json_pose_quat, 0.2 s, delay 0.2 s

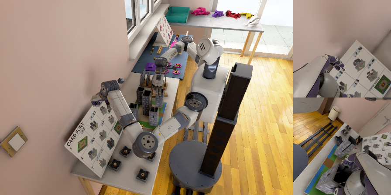R 370 -46 157, -2 -1 -100, -19 98 0, 49, tips 15 14 124, 23 78 125, 7 78 125, -10 43 56, -22 42 51. L 550 373 297, 0 0 -100, -99 13 0, 74, tips 15 -3 124, 24 -91 126, 7 -91 125, -10 -40 66, -21 -39 59. Base. Camera -45 977 1060, 35 -67 -65, -90 -44 -2
{"right": {"position": [0.370, -0.046, 0.157], "rotation": [0.009, 0.097, -0.995, 0.002], "gripper": 0.049, "thumb": [0.015, 0.014, 0.124], "index": [0.023, 0.078, 0.125], "middle": [0.007, 0.078, 0.125], "ring": [-0.010, 0.043, 0.056], "little": [-0.022, 0.042, 0.051]}, "left": {"position": [0.550, 0.373, 0.297], "rotation": [0.001, -0.658, 0.753, 0.000], "gripper": 0.074, "thumb": [0.015, -0.003, 0.124], "index": [0.024, -0.091, 0.126], "middle": [0.007, -0.091, 0.125], "ring": [-0.010, -0.040, 0.066], "little": [-0.021, -0.039, 0.059]}, "base": [0.000, 0.000, 0.000]}

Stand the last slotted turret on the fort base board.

{"right": {"position": [0.369, -0.047, 0.145], "gripper": 0.035, "thumb": [0.016, 0.023, 0.123], "index": [0.023, 0.073, 0.125], "middle": [0.007, 0.074, 0.124], "ring": [-0.010, 0.043, 0.055], "little": [-0.022, 0.042, 0.050]}, "left": {"thumb": [0.015, -0.002, 0.124], "index": [0.023, -0.091, 0.126]}}
